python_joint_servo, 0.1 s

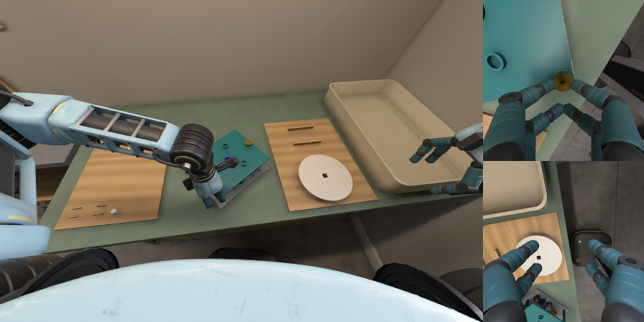R joints 131 102 -105 124 -83 115 24, 315 -422 1038, 0 -1 -100, -100 -1 0, 63, tips 19 -40 131, 19 40 131, -19 40 131, -19 -40 131. L joints 100 42 -107 137 -92 78 -54, 299 99 899, 0 0 -100, -85 -52 0, 19, tips 18 17 130, 19 -18 131, -19 -6 127, -19 7 127. Torso joints 666. Base. Camera 123 2 1353, 55 2 -84, 4 -100 0
right.servo_j([2.284, 1.781, -1.841, 2.168, -1.447, 2.005, 0.422])
right.gripper.move(0.063)
right.move_thumb(0.019, -0.040, 0.131)
right.move_index(0.019, 0.040, 0.131)
right.move_middle(-0.019, 0.040, 0.131)
right.move_ring(-0.019, -0.040, 0.131)
left.servo_j([1.750, 0.724, -1.861, 2.385, -1.602, 1.358, -0.946])
left.gripper.move(0.019)
left.move_thumb(0.018, 0.017, 0.130)
left.move_index(0.019, -0.018, 0.131)
left.move_middle(-0.019, -0.006, 0.127)
left.move_ring(-0.019, 0.007, 0.127)
torso.move(0.666)
base.move(0.000, 0.000, 0.000)

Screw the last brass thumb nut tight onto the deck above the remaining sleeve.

right.servo_j([2.286, 1.782, -1.839, 2.169, -1.446, 2.007, 0.422])
right.gripper.move(0.064)
right.move_thumb(0.019, -0.041, 0.131)
right.move_middle(-0.019, 0.041, 0.131)
left.servo_j([1.748, 0.739, -1.856, 2.350, -1.594, 1.365, -1.641])
left.gripper.move(0.004)
left.move_thumb(0.018, 0.006, 0.127)
left.move_index(0.019, -0.001, 0.125)
left.move_middle(-0.019, -0.001, 0.125)
left.move_ring(-0.019, 0.003, 0.125)
